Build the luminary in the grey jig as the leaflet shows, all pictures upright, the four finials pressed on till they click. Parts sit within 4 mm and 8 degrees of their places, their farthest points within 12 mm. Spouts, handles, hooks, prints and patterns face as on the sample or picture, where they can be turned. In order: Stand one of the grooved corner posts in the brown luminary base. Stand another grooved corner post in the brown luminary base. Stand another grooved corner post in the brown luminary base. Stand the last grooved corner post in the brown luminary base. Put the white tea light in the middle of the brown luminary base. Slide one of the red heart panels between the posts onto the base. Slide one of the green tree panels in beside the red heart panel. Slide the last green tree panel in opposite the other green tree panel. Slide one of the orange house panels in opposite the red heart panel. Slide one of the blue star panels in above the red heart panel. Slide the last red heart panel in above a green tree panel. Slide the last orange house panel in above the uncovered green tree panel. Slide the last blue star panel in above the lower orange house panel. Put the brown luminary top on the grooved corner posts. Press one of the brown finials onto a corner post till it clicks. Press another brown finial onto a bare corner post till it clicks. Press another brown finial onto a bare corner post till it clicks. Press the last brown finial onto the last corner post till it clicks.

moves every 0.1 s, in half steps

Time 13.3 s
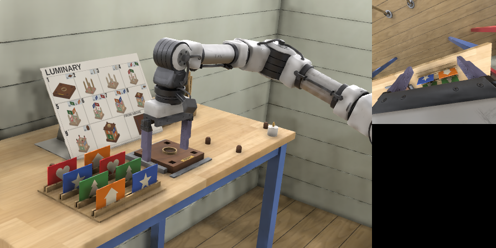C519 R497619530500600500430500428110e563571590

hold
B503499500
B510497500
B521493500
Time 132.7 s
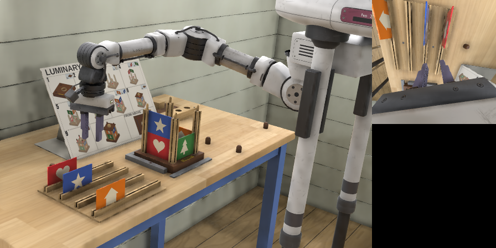C519 R443636587500600500405500532030e511575649

R441524458499538501500
R441524458500536500500
R441524458500536500500
R445524459500532503500
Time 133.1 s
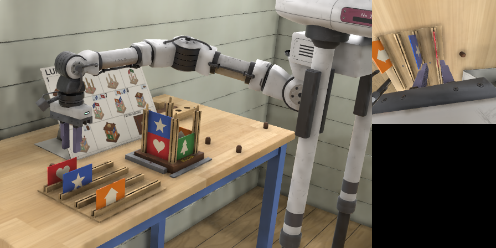C519 R430642578501600499417501556030e505580632

R457520467500520503500
R470514476
R484506488
hold
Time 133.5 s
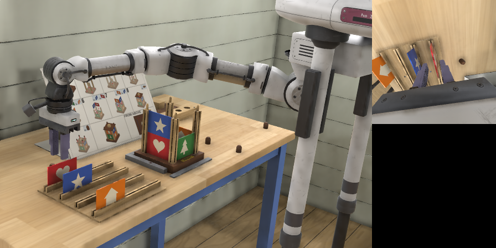C519 R425644574500600500421500561030e502583622

hold
hold
R500508500
R500518500
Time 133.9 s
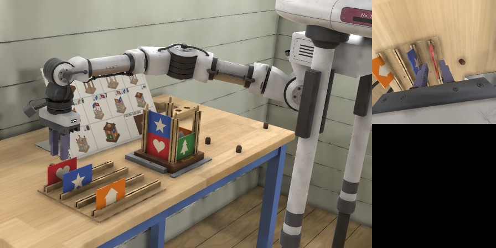C519 R425645574499600500420500561030e502584622

R499532501
R499538501
R500534500
R501524499
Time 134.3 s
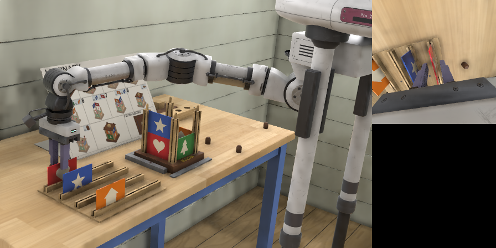C519 R425652574499600500420500561030e502587622

R500512500
R500504500
hold
R500500500500500500470
hold
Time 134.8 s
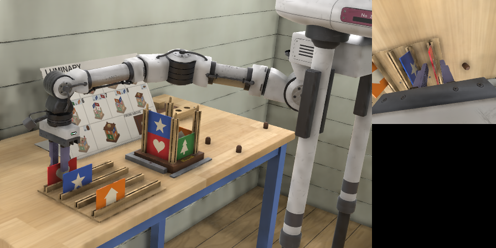C519 R425653574499600500420500561030e502588622

hold
hold
hold
hold
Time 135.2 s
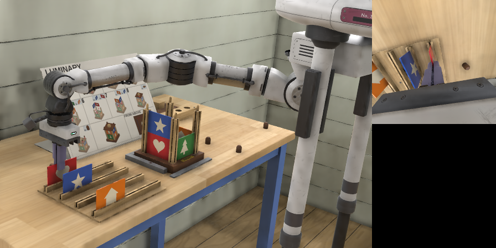C519 R425653574499600500420500561002e502588622

hold
hold
R500486500
R500468500
R500440500
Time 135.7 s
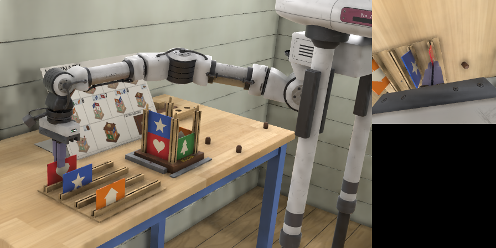C519 R425650574500600500420500561002e502586622

R501418501
R510406504
R522408511
R548428527499500501500
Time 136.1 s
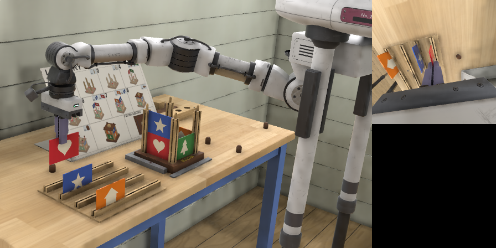C519 R427632575499600500420499561002e504577624

R572448543
R585462552497500500500
R588466554
R586468560
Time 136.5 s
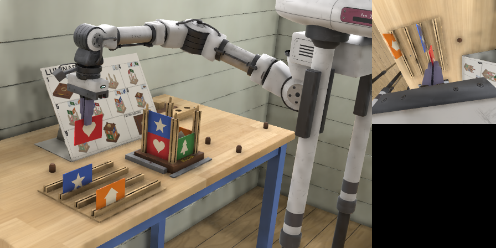C519 R443622585497600498420499561002e512568646

R580468566499500499500e554488593
R575468572e556498590
R571468577497500500500
R567466578
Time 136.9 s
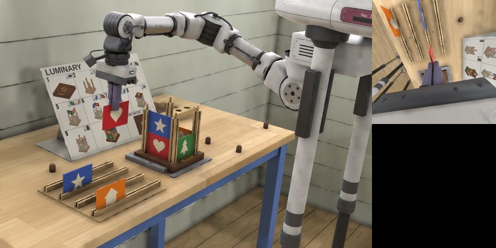C519 R459615600497600497420499561002e525565665

R567466578
R565468580499500499500
R564468581
R564466581497500500500
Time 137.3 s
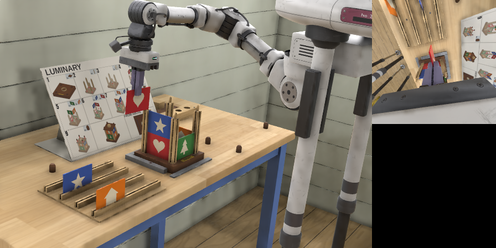C519 R473608616496600496421499561002e541562679

R565466580
R565470580
R561476576
R550500564500500500500
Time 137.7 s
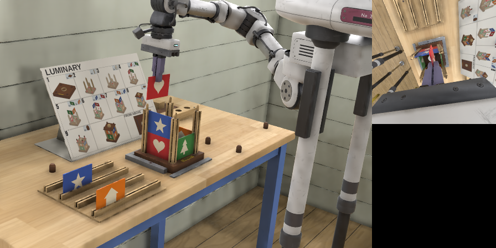C519 R487602633496600495420500561002e559562689

R537524546
R520536526
R506532511499500499500
R501520501
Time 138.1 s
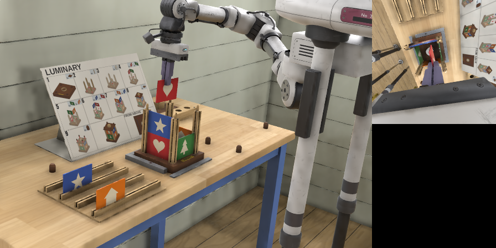C519 R492607639496600495420500561002e567566693

hold
hold
hold
R492500506
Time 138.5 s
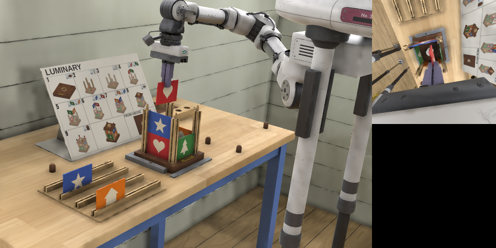C519 R492608639496600494420500561002e567567694

R484502512
R477504517
R476504518
R480504514
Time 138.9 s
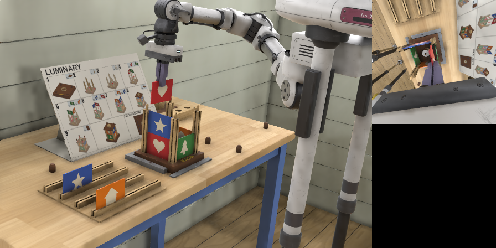C519 R487609643496600494420500561002e565567693

R488506508
R495506503
R497508500
R499510499
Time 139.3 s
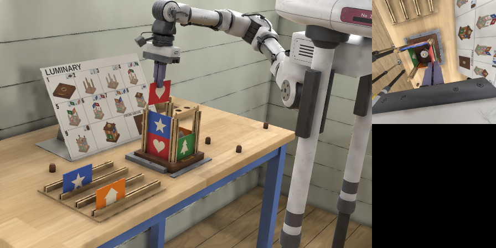C519 R486611643496600494420500561002e564568693

R499510499
R500510500
R500508500
R500506500
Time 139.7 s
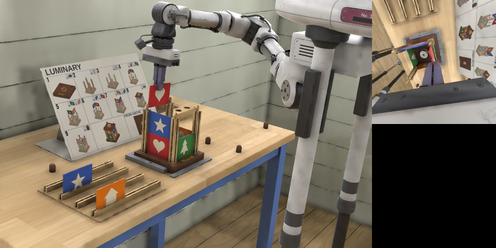C519 R486613643496600494420500561002e564569694

hold
hold
hold
R504498501500500503500
R506498503
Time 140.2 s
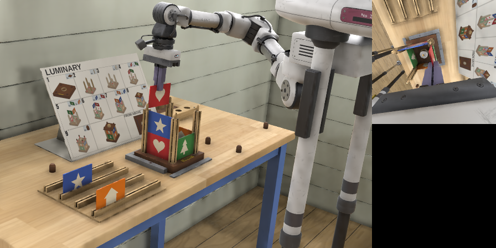C519 R486613643495600494420499561002e564569694

R503502503501500501500
R501508501
R500510500
R500508500
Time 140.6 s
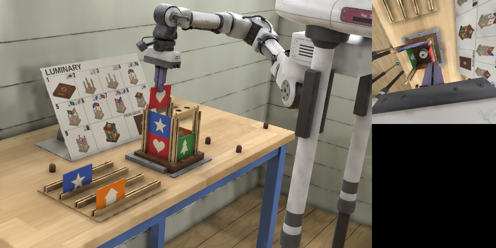C519 R487614643495600495420499561002e565570694

R500504500
hold
hold
R499506499503502497500
R497512497505502494500
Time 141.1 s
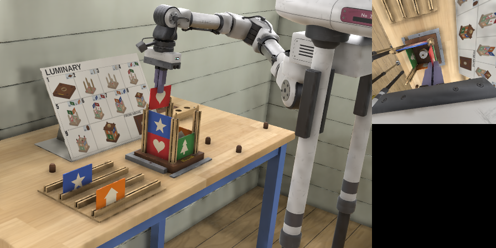C519 R487615643495600496421499561002e564570694

R497518497507500493500
R497524497505500494500
R497542497
R500558497
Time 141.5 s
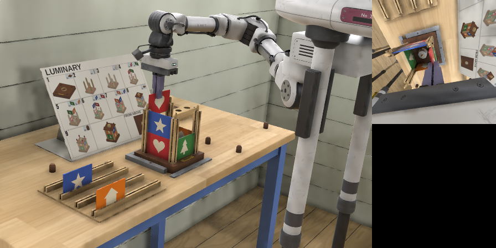C519 R486621643500600499421500561002e561570693

R499554499
R500540500
R501528499
R500518500
